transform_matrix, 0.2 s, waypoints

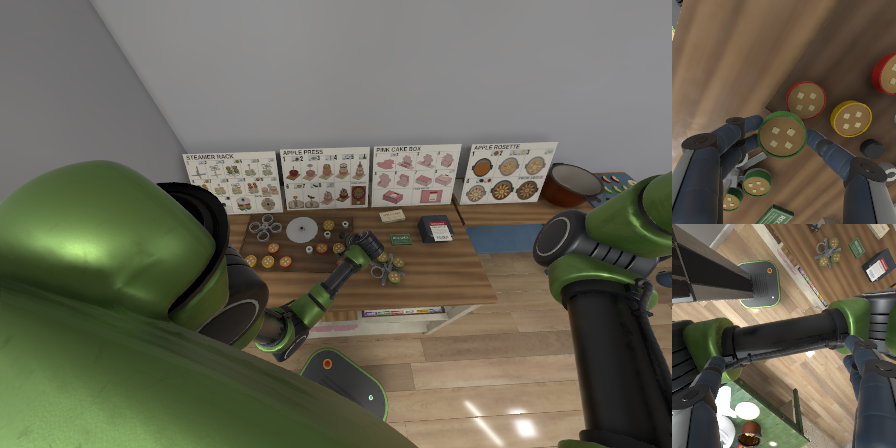R 274 -203 1500, 0 0 -100, 100 0 0, 126, tips 0 -75 146, 12 74 147, -12 74 147. L 487 214 871, 1 1 -100, 45 89 1, 43, tips 0 30 145, 12 -30 147, -12 -30 147. Base. Head 33 54. Camera 96 40 1706, 49 32 -81, 54 -84 0
right matrix: 0.000 1.000 -0.002 0.274 1.000 0.000 -0.001 -0.203 -0.001 -0.002 -1.000 1.500; gripper: 0.126; thumb: 0.000 -0.075 0.146; index: 0.012 0.074 0.147; middle: -0.012 0.074 0.147
left matrix: -0.892 0.451 0.008 0.487 0.451 0.892 0.005 0.214 -0.005 0.008 -1.000 0.871; gripper: 0.043; thumb: 0.000 0.030 0.145; index: 0.012 -0.030 0.147; middle: -0.012 -0.030 0.147
base: 0.000 0.000 0.000
head: 0.576 0.942

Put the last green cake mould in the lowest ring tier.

right matrix: 0.000 1.000 -0.001 0.274 1.000 0.000 0.000 -0.203 0.000 -0.001 -1.000 1.500
left matrix: -0.870 0.493 0.001 0.508 0.493 0.870 0.000 0.146 -0.001 0.000 -1.000 0.869; gripper: 0.029; thumb: 0.000 0.016 0.142; index: 0.012 -0.020 0.144; middle: -0.012 -0.019 0.144
